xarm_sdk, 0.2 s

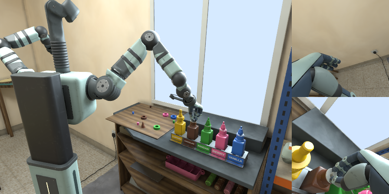R 258 -605 157, 1 0 -100, 75 -67 0, 5, tips 12 28 105, 20 47 106, 5 44 105, -9 35 51. L 441 330 394, 0 0 -100, -99 -17 0, 81, tips 13 10 103, 18 -89 104, 3 -89 105, -11 -90 102. Base. Camera -691 -614 593, 91 26 -32, 27 -96 -2
right.set_servo_cartesian([257.6, -604.8, 157.3, 179.8, -0.5, 48.2])
right.set_gripper_position(50)
right.move_thumb(12.3, 28.3, 104.7)
right.move_index(20.0, 47.2, 105.8)
right.move_middle(5.0, 44.2, 104.8)
right.move_ring(-8.5, 34.9, 50.7)
left.set_servo_cartesian([440.6, 330.0, 394.1, -180.0, 0.2, -80.3])
left.set_gripper_position(850)
left.move_thumb(12.6, 10.3, 103.3)
left.move_index(17.7, -89.0, 104.3)
left.move_middle(3.4, -89.5, 105.3)
left.move_ring(-10.6, -90.1, 102.1)
base.move(0.0, 0.0, 0.0)

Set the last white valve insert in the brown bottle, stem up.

right.set_servo_cartesian([257.6, -604.8, 157.2, 179.8, -0.5, 48.0])
right.set_gripper_position(0)
right.move_thumb(12.8, 30.8, 104.2)
right.move_index(19.3, 44.3, 104.7)
right.move_middle(5.0, 43.8, 104.5)
left.set_servo_cartesian([440.8, 329.7, 394.1, -180.0, 0.1, -80.3])
base.move(0.0, -0.1, 0.0)
